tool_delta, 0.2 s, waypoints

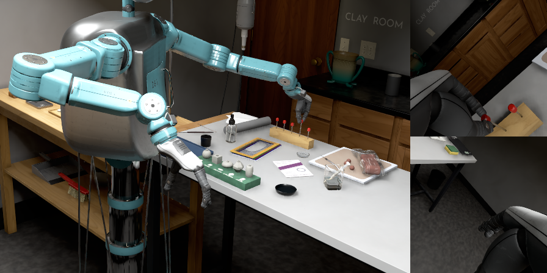R -18 607 1219, 0 100 1, 81 0 -58, 96, tips 15 -12 123, 21 106 124, 4 106 125. L 421 719 2156, 0 100 0, -72 0 -70, 2, tips 15 -35 124, 16 -59 125, 7 -44 72. Base. Camera 829, 1 35 94, 100 -4 0

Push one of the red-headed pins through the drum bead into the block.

R500500499500500499500 L500501483500500500498t500497500i500501500m500500502 B500500500
